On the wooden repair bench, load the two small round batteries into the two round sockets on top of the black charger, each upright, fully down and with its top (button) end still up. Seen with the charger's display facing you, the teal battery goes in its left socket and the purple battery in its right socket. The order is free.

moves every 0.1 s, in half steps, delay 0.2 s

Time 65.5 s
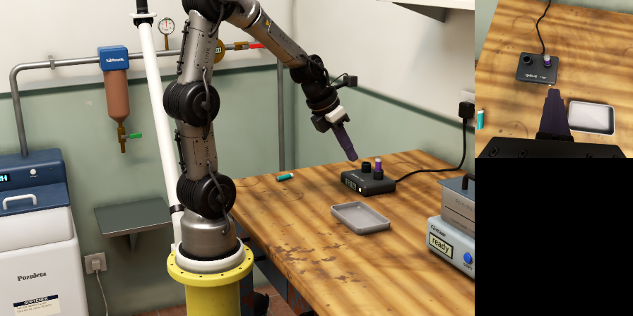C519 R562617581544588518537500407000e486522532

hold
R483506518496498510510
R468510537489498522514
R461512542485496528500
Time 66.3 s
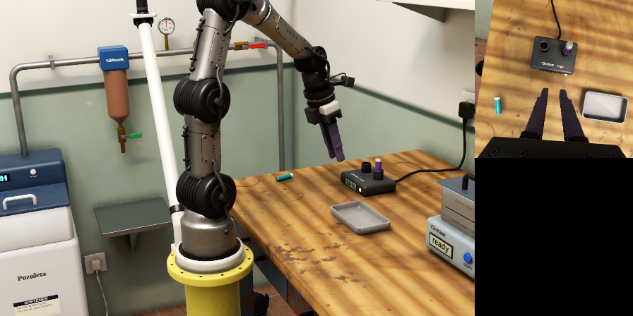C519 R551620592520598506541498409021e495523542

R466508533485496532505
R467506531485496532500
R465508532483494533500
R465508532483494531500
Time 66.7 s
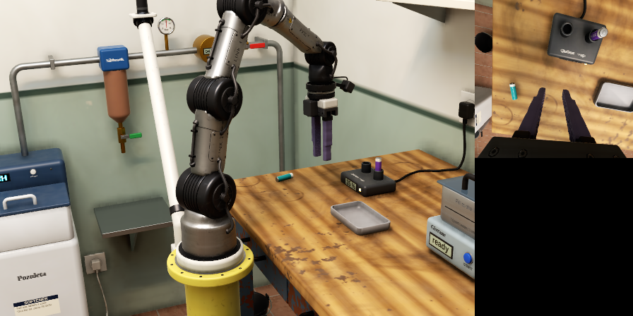C519 R544622599495600494545497411032e503528554

R467506531484496530500
R468504533485496532500
R466506533483496533500
R466510533483496533500
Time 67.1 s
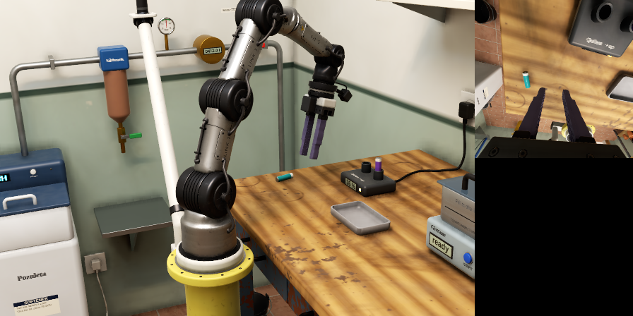C519 R536623607471594481549497413032e512536567

R467514535485496532500
R467524535484496530500
R471532534484496530500
R479532528489498522500
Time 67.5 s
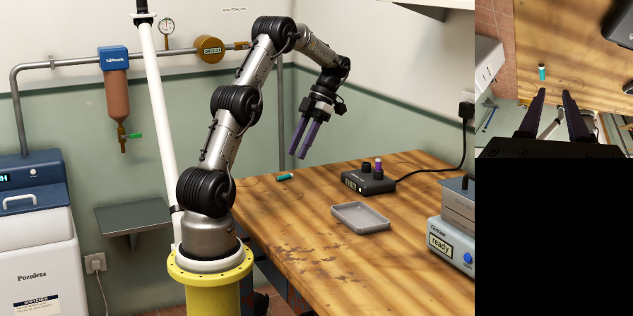C519 R529626613453583470552499415032e517544577

R488528518496500510500
R495516509498500505500
R499506503
hold
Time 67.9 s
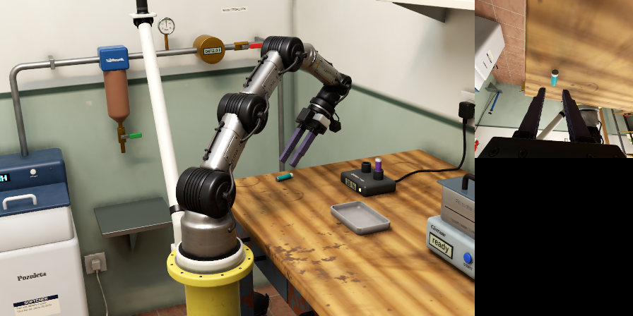C519 R525632619442573463554500416032e523557587

hold
R502516499500498500500
R502530499
R499534498500498500500
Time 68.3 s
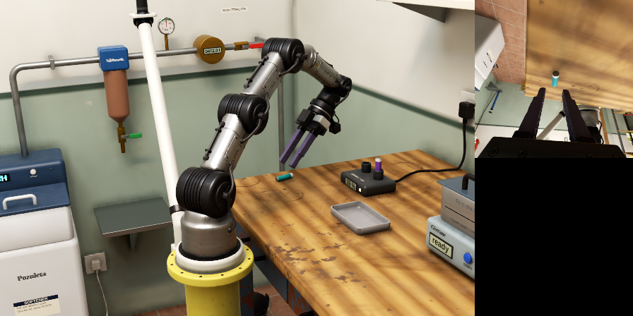C519 R525634619443573463554500416032e523558588

R499530498
R500522500
R500512500
R501506502
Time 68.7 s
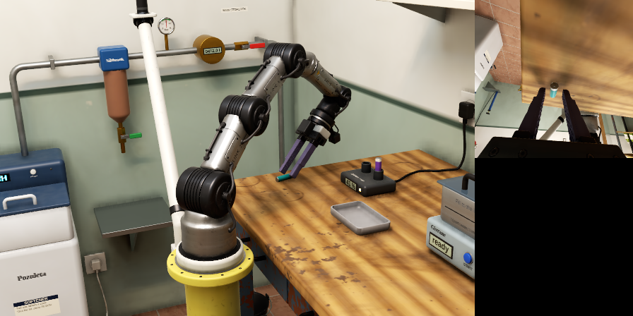C519 R525640619443573462555500416032e524561589

hold
R500500500
R500500500500500500468
R500500500
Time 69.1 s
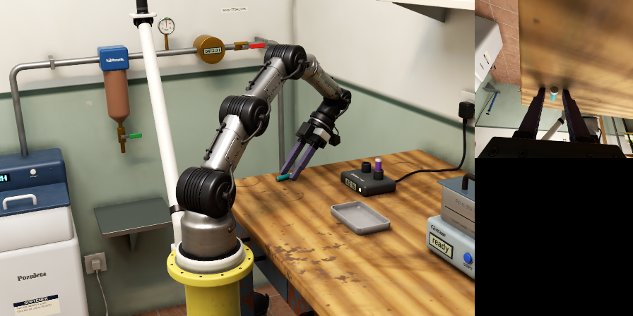C519 R525641619443573462555500416032e524561590

hold
hold
hold
hold
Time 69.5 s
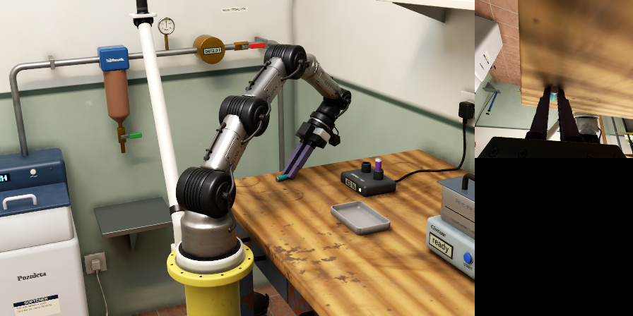C519 R525641619443573462555500416013e524561590

R500478500504500494500
R503456501507502486500
R507450501510504476500
R513454501514506471500
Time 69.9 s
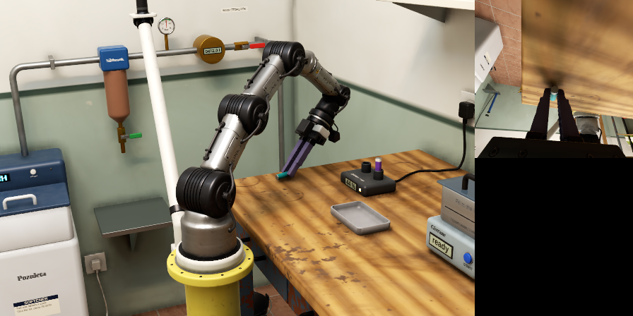C519 R526636619447577465554500416013e522556587

R519458499515506468500
R524462495515506468500
R527468493515506468500
R533474491515506468500
